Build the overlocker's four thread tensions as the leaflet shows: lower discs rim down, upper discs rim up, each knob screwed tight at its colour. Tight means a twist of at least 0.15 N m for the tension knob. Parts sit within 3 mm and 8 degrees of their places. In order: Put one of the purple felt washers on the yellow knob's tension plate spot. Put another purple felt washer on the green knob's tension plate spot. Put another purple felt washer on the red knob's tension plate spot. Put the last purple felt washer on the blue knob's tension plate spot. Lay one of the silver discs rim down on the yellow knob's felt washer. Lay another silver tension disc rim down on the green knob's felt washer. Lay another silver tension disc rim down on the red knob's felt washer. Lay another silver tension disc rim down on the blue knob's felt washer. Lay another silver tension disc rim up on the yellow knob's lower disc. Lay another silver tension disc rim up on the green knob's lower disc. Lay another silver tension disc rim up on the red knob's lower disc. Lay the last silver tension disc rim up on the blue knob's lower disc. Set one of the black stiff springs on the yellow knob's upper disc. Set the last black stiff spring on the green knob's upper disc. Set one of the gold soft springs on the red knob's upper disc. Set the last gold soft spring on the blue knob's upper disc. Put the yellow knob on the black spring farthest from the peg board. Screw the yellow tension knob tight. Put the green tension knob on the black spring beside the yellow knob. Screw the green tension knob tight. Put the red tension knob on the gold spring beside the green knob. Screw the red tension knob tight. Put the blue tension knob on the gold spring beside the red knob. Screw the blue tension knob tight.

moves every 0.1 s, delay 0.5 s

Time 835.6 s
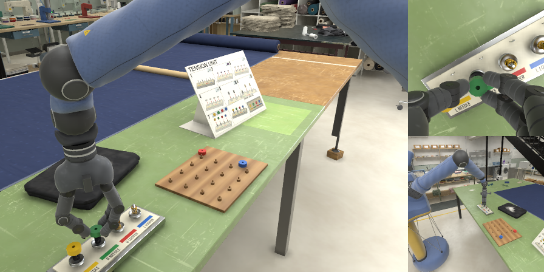C526 R439620395500600500593500536017t500480676i515519677m485519678e538483401

R503499499500549500500e502517509
R503498499500551500500
R503499499500550499500e500516507
R503499499500550499500
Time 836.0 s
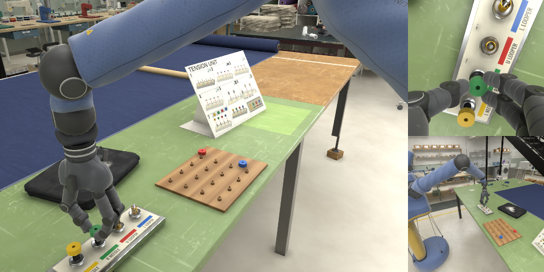C526 R439620396500600500593500463017t500480676i515519677m485519678e540489405

R503498499500550500500
R503498498501550500500e501514506
R503498498500549499500
R502498498500549500500
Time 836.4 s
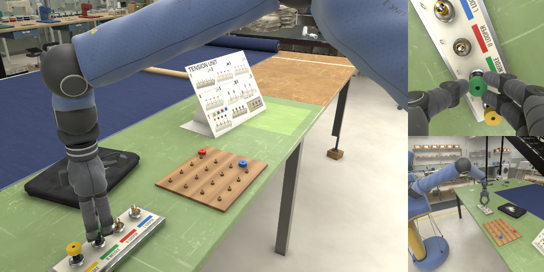C526 R440620396499600500543500410017t500480676i515519677m485519678e542494409

R501498498500549500500e500513505
R501498497500549500500
R501498498500547500500e498513504
R500498498500545500500
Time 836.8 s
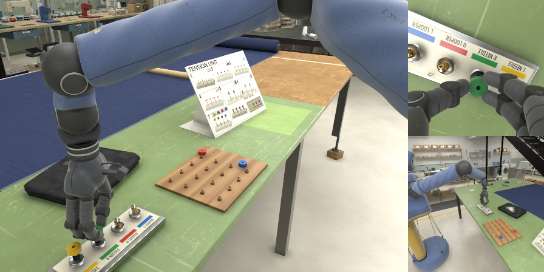C526 R440620396499600500471500404017t500480676i515519677m485520678e544499411

R500498498500545500500e497504500
R500498498500544500500
R499498498501544500500t500506498i500494498m500494498e496495497
R499498498500546500500
